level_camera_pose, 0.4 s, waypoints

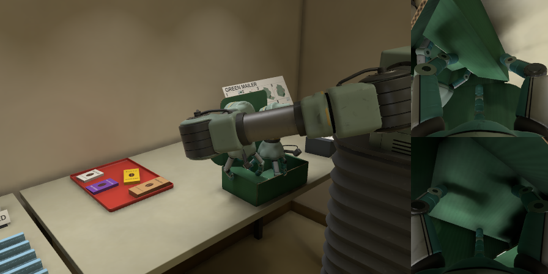R 217 572 1145, 0 100 -1, -79 0 -62, 126, tips 0 -70 146, 61 35 146, -62 36 146. L 112 499 1084, 9 91 41, -80 31 -52, 85, tips 0 50 147, 44 -26 147, -43 -25 146. Base. Camera 1367, -1 33 94, 100 3 0
R554643536500600499421500438126t500500500i500500500m500500500 L528625521509591541420531448085t500500500i500500500m500500500 B500500500

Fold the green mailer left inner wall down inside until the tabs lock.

R555646536501600500421501438111t500502501i496501501m502498501 L528628521482594530421504439083i498503500
